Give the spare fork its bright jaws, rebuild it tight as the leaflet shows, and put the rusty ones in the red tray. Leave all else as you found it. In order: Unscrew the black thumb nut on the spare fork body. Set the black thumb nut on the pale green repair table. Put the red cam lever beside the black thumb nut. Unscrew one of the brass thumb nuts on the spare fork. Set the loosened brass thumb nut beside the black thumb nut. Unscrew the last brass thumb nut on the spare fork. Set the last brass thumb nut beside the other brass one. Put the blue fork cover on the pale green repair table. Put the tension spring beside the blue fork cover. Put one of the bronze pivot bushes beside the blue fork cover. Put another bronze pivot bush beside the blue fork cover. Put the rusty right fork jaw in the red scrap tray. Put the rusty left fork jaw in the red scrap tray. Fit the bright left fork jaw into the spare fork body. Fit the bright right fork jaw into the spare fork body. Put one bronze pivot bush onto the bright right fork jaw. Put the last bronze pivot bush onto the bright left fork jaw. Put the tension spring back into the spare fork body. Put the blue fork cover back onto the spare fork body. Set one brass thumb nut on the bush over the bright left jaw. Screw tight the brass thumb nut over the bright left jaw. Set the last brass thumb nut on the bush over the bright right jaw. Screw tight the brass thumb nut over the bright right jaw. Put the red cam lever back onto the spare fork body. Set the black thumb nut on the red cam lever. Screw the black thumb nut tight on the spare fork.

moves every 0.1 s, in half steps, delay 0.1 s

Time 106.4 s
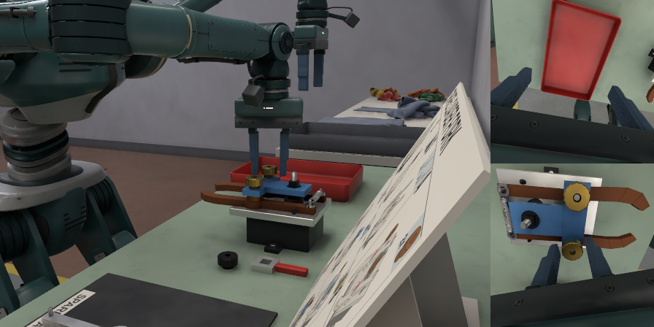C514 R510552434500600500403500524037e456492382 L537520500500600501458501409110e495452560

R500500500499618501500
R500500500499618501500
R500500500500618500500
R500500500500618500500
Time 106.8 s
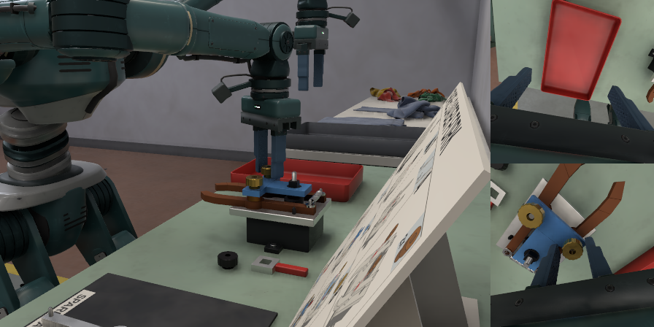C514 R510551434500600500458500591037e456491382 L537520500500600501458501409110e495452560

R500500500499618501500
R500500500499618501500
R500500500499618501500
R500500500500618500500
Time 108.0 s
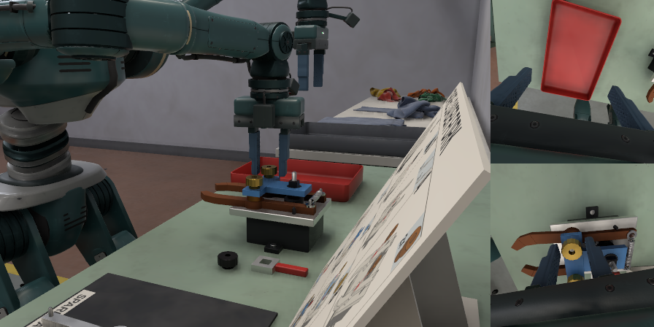C514 R510551434500600500595500470037e456491382 L537520500500600501458501409110e495452560

R500500500500500500483
hold
hold
hold
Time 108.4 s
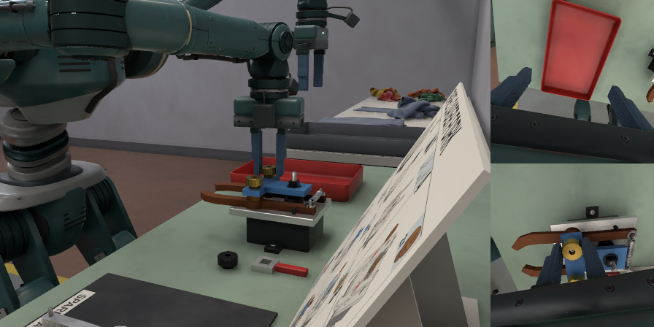C514 R510551434500600500595500470027e456491382 L537520500500600501458501409110e495452560

R500500500500474500500
R500500500500426500500
R500500500500392500490
R500500500500384500500
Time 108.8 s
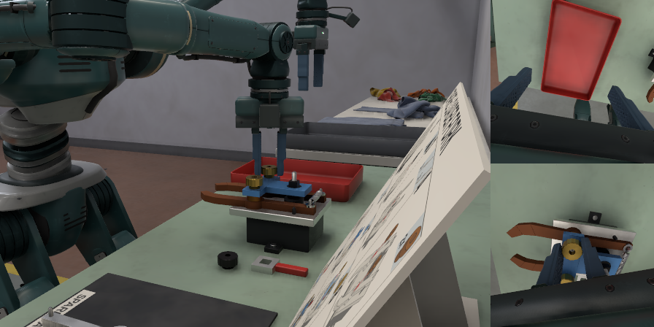C514 R510551434500600500600500506027e456491382 L537520500500600501458501409110e495452560

R500500500501382499500
R500500500501382499500
R500500500501382499500
R500500500501382499500
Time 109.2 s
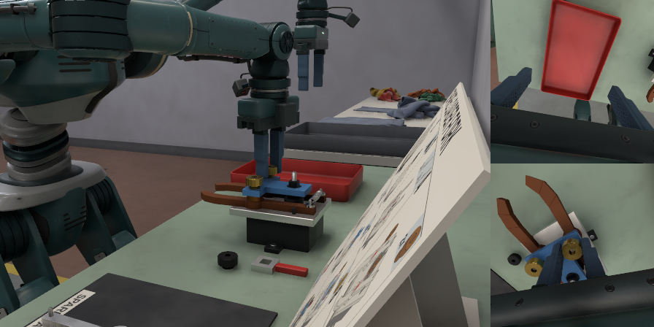C514 R510551434500600500559500581027e456491382 L537520500500600501458501409110e495452560

R500500500501382499500
R500500500503382500500
R500500500503380500500
R500500500503382500500
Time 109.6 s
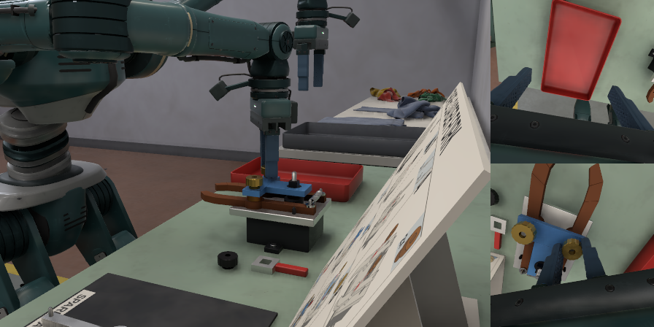C514 R510551434500600500474500597027e456491382 L537520500500600501458501409110e495452560

R500500500503382500500
R500500500503382500500
R500500500503382500500
R500500500501382501500
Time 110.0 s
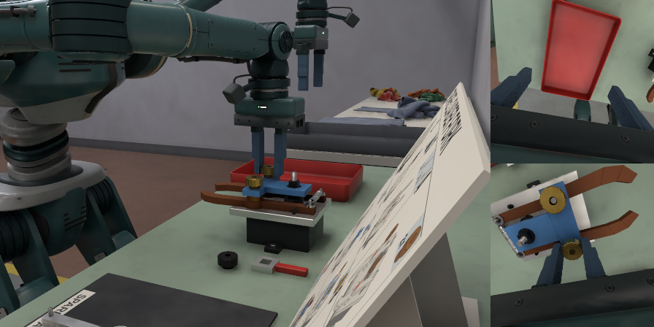C514 R510551434500600500409500540027e456492382 L537520500500600501458501409110e495452560

R500500500501382501500
R500500500501382501500
R500500500501382501500
R500500500501380501500
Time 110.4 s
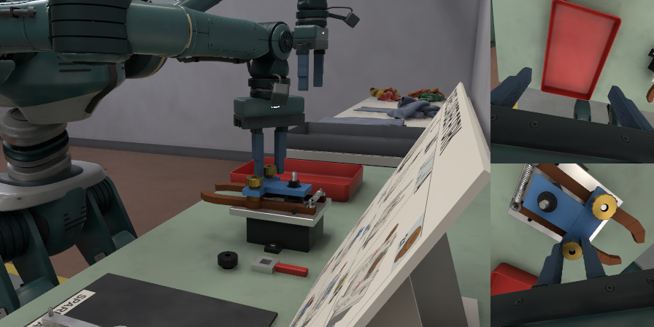C514 R510551434500600500411500454027e456492382 L537520500500600501458501409110e495452560

R500500500500380500500e500492500
R500500500500382500500
R500500500501382501500
R500500500503382500500
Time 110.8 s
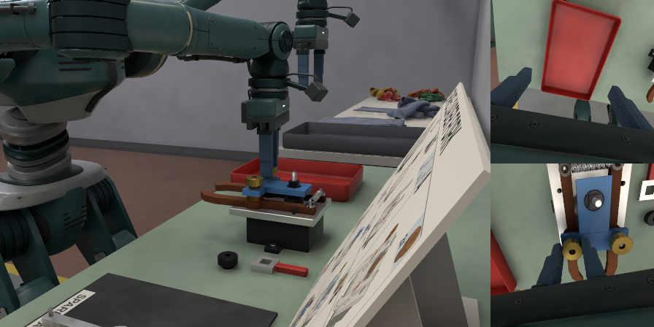C514 R510551434500600500480500402027e456491382 L537520500500600501458501409110e495452560

R500500500501408499500
R500500500500456500500
hold
hold
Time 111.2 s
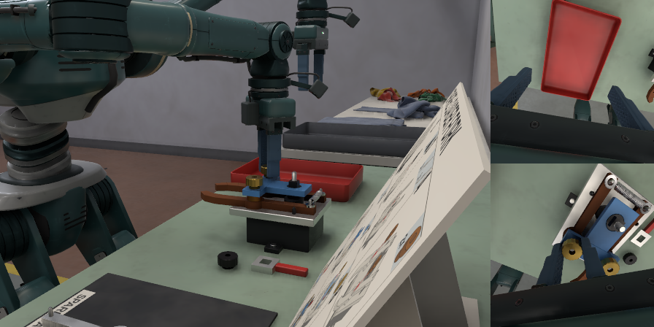C514 R510551434500600500532500405027e456491382 L537520500500600501458501409110e495452560

R500500500500550500510
R500500500500598500500
R500500500500616500500
R500500500500618500500
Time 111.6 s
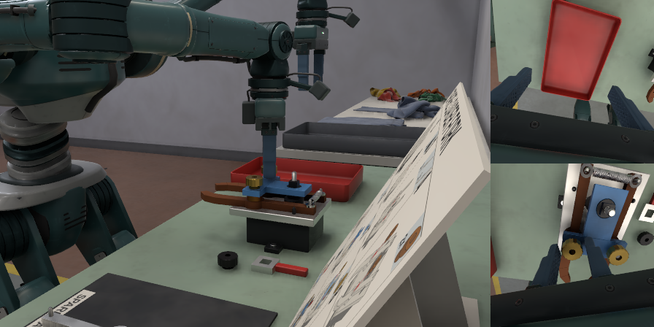C514 R510551434500600500486500401037e456492382 L537520500500600501458501409110e495452560

R500500500500618500500
R500500500500618500500
R500500500500618500500
R500500500499618501500
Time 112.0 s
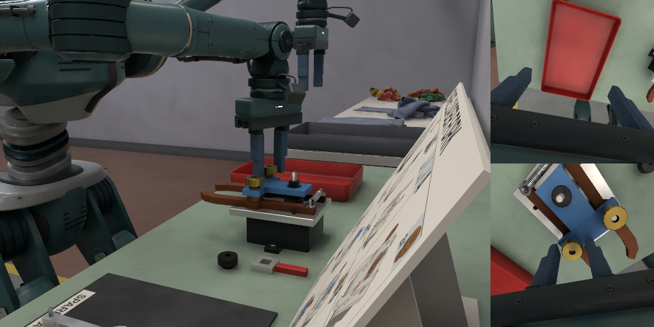C514 R510551434500600500414500449037e456492382 L537520500500600501458501409110e495452560

R500500500499618501500
R500500500500618500500
R500500500500618500500
R500500500500618500500
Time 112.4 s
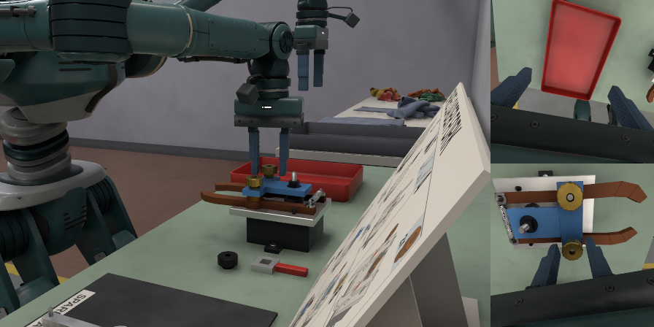C514 R510551434500600500406500535037e456492382 L537520500500600501458501409110e495452560

R500500500497618500500
R500500500497618500500
R500498500500618500500
R500498500500618500500e500490497
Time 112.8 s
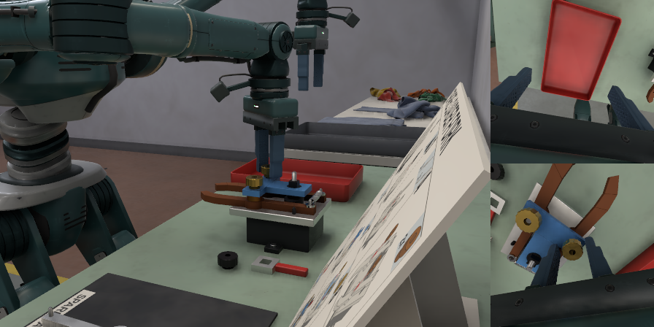C514 R510551434500600500468500595037e456492382 L537520500500600501458501409110e495452560

R500500500500618500500
R500500500499618501500
R500502500499618501500
R500502500499618501500
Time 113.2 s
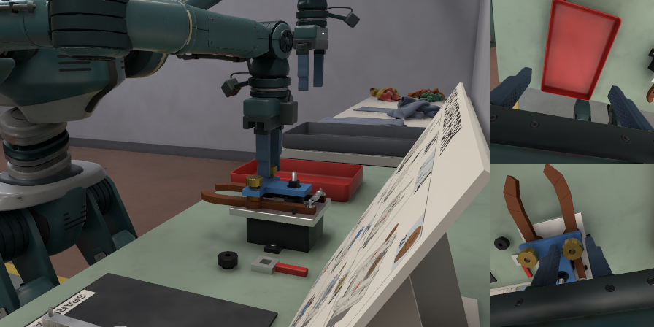C514 R510551434500600500554500584037e456491382 L537520500500600501458501409110e495452560

R500500500500618500500
R500500500500618500500
R500500500499618501500
R500500500499610501500
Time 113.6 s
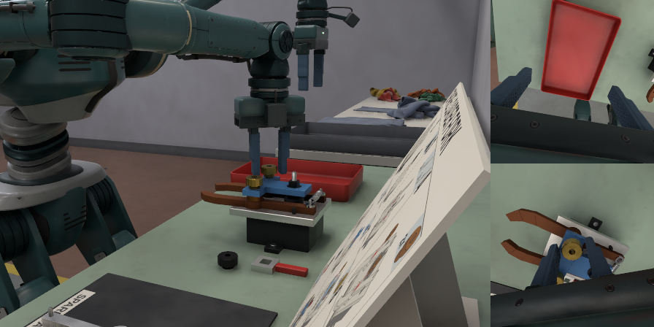C514 R510551434500600500599500511037e456491382 L537520500500600501458501409110e495452560

R500500500500570500500
R500500500500526500500
hold
R500500500
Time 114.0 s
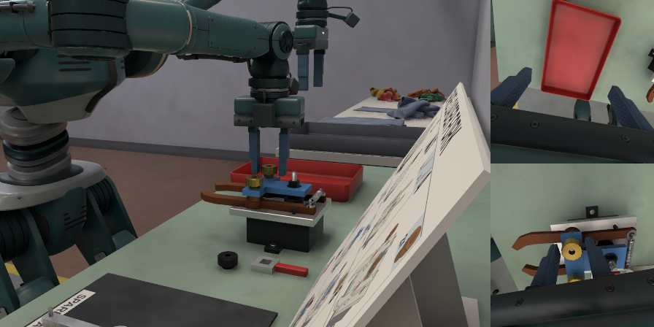C514 R510551434500600500595500469037e456491382 L537520500500600501458501409110e495452560

R500500500500498500483
hold
hold
hold
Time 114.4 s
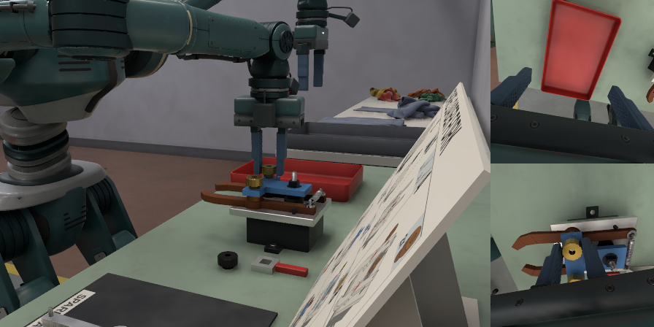C514 R510551434500600500595500470028e456491382 L537520500500600501458501409110e495452560

R500500500500492500500
R500500500500452500500
R500500500500406500490
R500500500500386500500
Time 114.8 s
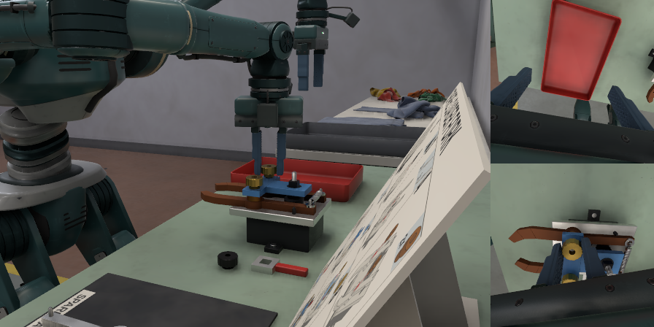C514 R510551434500600500600500495027e456491382 L537520500500600501458501409110e495452560

R500500500501382499500
R500500500501382499500
R500500500501382499500
R500500500501382499500
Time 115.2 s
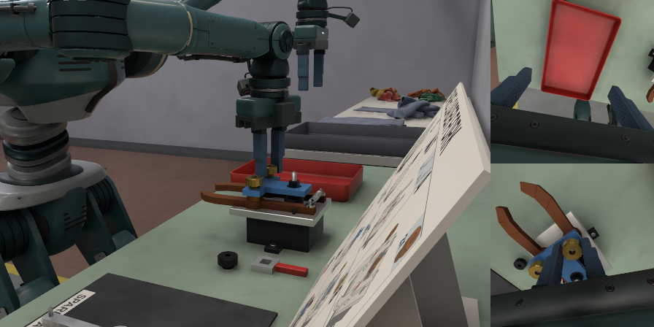C514 R510551434500600500567500574027e456491382 L537520500500600501458501409110e495452560

R500500500501382499500
R500500500503382500500
R500500500503380500500
R500500500503380500500
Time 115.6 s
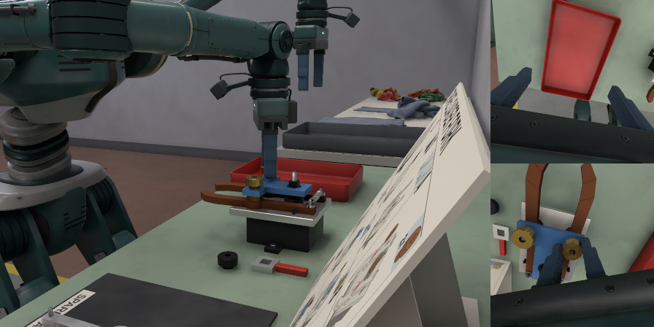C514 R510551434500600500485500599027e456491382 L537520500500600501458501409110e495452560

R500500500503382500500
R500500500503382500500
R500500500503382500500
R500500500501382501500
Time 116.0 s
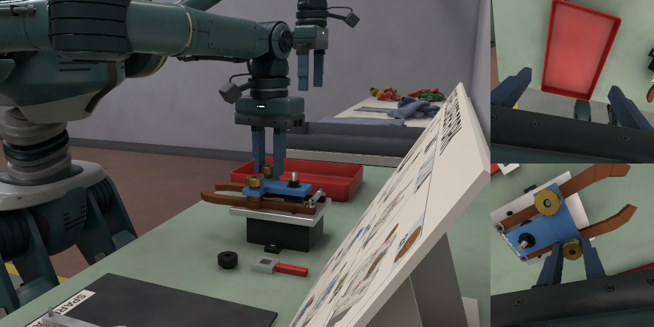C514 R510551434500600500413500550027e456492382 L537520500500600501458501409110e495452560

R500500500501382501500
R500500500501382501500
R500500500501382501500
R500500500501382501500
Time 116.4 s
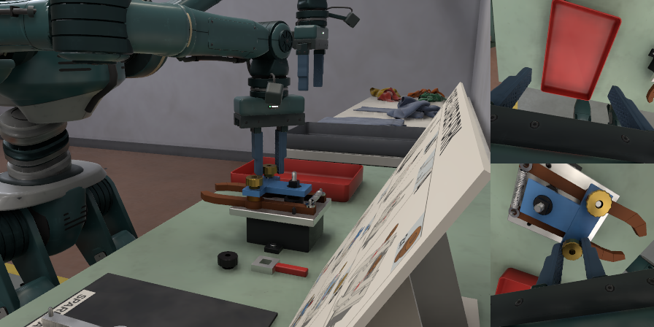C514 R510551434500600500407500464027e456492382 L537520500500600501458501409110e495452560

R500500500501382501500
R500500500500382500500
R500500500500382500500
R500500500501380501500
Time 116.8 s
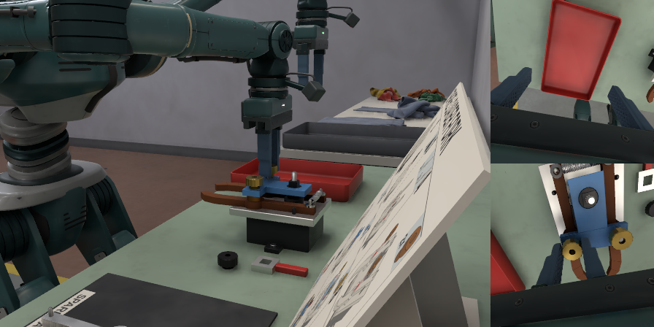C514 R510551434500600500469500405027e456492382 L537520500500600501458501409110e495452560

R500500500500388500500
R500500500500432500500
R500500500500476500500
hold
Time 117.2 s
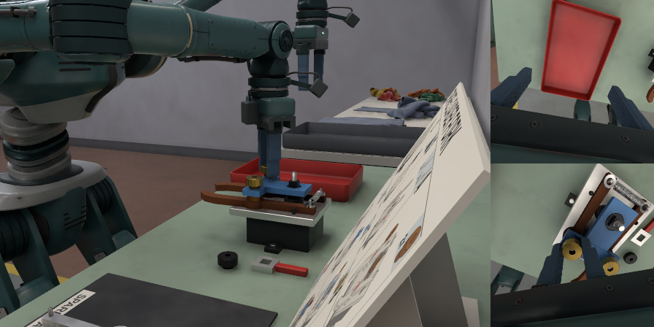C514 R510551434500600499532499405027e456492382 L537520500500600501458501409110e495452560

hold
R500500500500550500510e501490499
R500500500500600500500
R500500500500616500500
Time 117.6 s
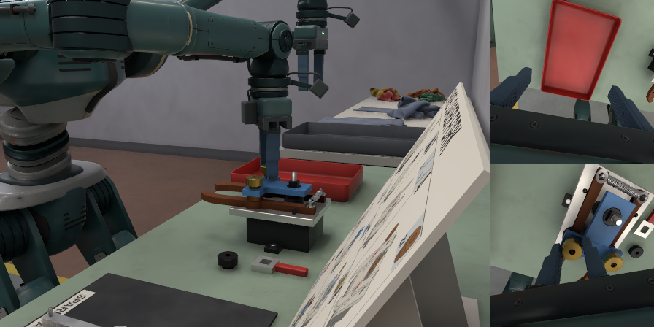C514 R510551434500600500508500400034e456491382 L537520500500600501458501409110e495452560

R500500500500618500500
R500500500500618500500
R500500500500618500500
R500500500500618500500
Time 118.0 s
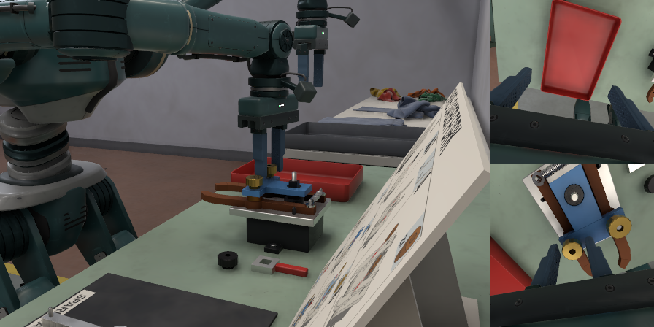C514 R510551434500600500428500431037e456491382 L537520500500600501458501409110e495452560

R500500500500618500500
R499500499500618500500
R499500499500618500500
R500500500499618501500
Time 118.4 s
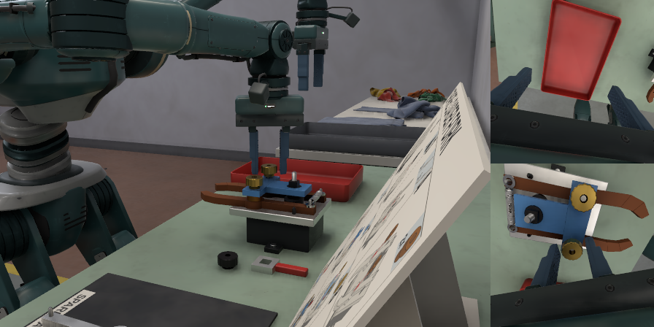C514 R510551434500600500401500513037e456491382 L537520500500600501458501409110e495452560

R501500501499618501500
R500500500500618500500
R500500500499618499500
R500500500500618500500
